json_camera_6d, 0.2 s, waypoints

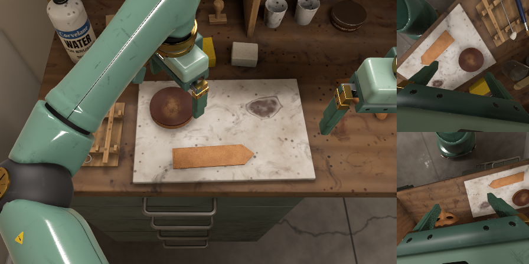R 240 -9 464, -1 45 89, -100 0 -1, 110. L -39 -78 587, -2 45 89, -64 -69 34, 110. Camera 1518, 1 -45 -89
{"right": {"position": [0.240, -0.009, 0.464], "rotation": [-0.001, 0.893, -0.451, -1.000, -0.004, -0.007], "gripper": 0.110}, "left": {"position": [-0.039, -0.078, 0.587], "rotation": [-0.770, 0.564, -0.298, -0.637, -0.693, 0.336], "gripper": 0.110}}

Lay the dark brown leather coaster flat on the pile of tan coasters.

{"right": {"position": [0.240, -0.009, 0.464], "rotation": [-0.001, 0.893, -0.450, -1.000, -0.004, -0.007], "gripper": 0.110}, "left": {"position": [-0.031, -0.071, 0.566], "rotation": [-0.775, 0.558, -0.297, -0.632, -0.693, 0.347], "gripper": 0.110}}
